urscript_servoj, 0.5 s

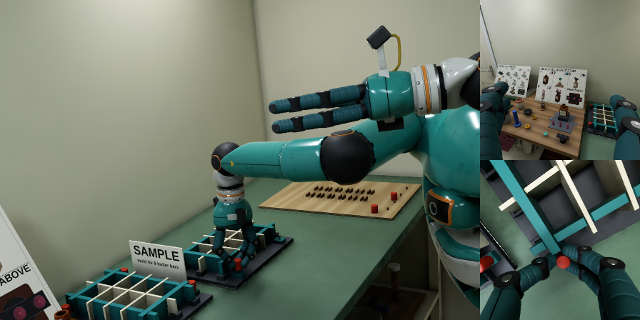R joints 128 -16 116 111 92 80 -80, 483 -311 852, 4 -4 -100, -98 -21 -3, 5, tips 0 -11 145, 12 11 146, -12 13 146. L joints 73 76 2 134 -119 63 -50, 512 169 1260, 86 -50 -7, -51 -86 -8, 126, tips 0 75 145, 12 -74 147, -12 -74 147. Torso joints 403. Base. Camera 789 851 1394, -27 -93 -25, -94 31 -11
servoj([2.2326, -0.2786, 2.0298, 1.9346, 1.5994, 1.4042, -1.4022]) # right
rq_move(245) # right
set_thumb([0.000, -0.011, 0.145]) # right
set_index([0.012, 0.011, 0.146]) # right
set_middle([-0.012, 0.013, 0.146]) # right
servoj([1.2712, 1.3221, 0.0336, 2.3307, -2.0728, 1.1077, -0.8791]) # left
rq_move(0) # left
set_thumb([0.000, 0.075, 0.145]) # left
set_index([0.012, -0.074, 0.147]) # left
set_middle([-0.012, -0.074, 0.147]) # left
set_torso([0.403])
set_base([0.000, 0.000, 0.0000])

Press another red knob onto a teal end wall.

servoj([2.2204, -0.2811, 2.0358, 1.9332, 1.6143, 1.3961, -1.4044]) # right
rq_move(255) # right
set_thumb([0.000, 0.012, 0.132]) # right
set_index([0.012, -0.006, 0.138]) # right
set_middle([-0.012, -0.008, 0.136]) # right
